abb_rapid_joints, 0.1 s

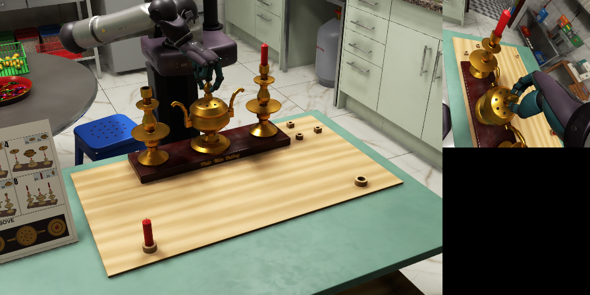R joints 85 94 111 124 -78 71 -5, 419 -48 231, 1 1 -100, 71 70 1, 19, tips 14 29 124, 24 63 126, 6 63 125, -10 43 56, -22 42 51. Torso joints 729. Base. Camera 1680 -517 809, -80 32 -50, 39 92 -3
MoveAbsJ [85.4,93.7,110.5,123.8,-78.3,71.3,-5.3], vmax, fine, tool0;
g_MoveTo 18.9;
Set_thumb [14.3,29.1,124.4];
Set_index [23.8,63.0,125.6];
Set_middle [6.0,62.9,125.3];
Set_ring [-10.4,43.2,56.0];
Set_little [-21.9,41.6,50.8];
Set_torso [729.5];
Set_base [0.0,0.0,0.0];

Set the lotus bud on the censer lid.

MoveAbsJ [85.0,92.4,112.2,123.0,-76.6,72.1,-5.1], vmax, fine, tool0;
g_MoveTo 22.0;
Set_thumb [14.3,26.1,124.4];
Set_index [23.8,65.0,125.6];
Set_middle [6.0,64.9,125.3];
Set_ring [-10.5,43.5,55.9];
Set_little [-21.5,41.5,50.8];
